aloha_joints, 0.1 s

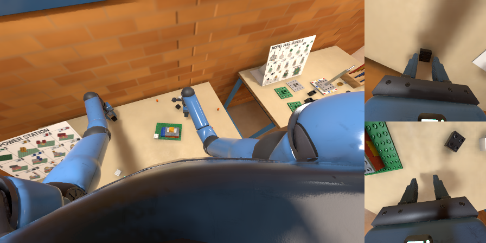R joints -10 14 88 0 -102 116, 518 -140 807, 0 0 -100, 96 -28 0, 40. L joints 19 40 42 0 -82 12, 620 405 786, 0 0 -100, -51 86 0, 37. Torso joints 678. Base. Camera 90 -13 1582, 42 -9 -90, -22 -98 0
[0.337, 0.703, 0.730, -0.001, -1.434, 0.203, 0.40, -0.170, 0.250, 1.532, 0.002, -1.779, 2.021, 0.43, 0.678, 0.000, 0.000, 0.000]

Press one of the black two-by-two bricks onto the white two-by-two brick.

[0.337, 0.719, 0.668, -0.001, -1.387, 0.200, 0.40, -0.170, 0.250, 1.532, 0.002, -1.779, 2.021, 0.43, 0.678, 0.000, 0.000, 0.000]
